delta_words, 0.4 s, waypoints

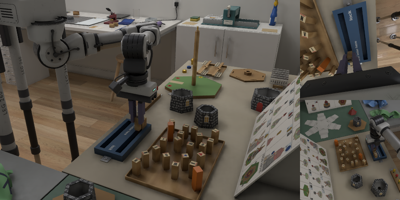R -38 430 761, 1 100 0, -90 1 43, 15. Camera 495, 0 43 90, 100 0 0

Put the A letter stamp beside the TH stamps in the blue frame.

R down 15 away 1 close 15
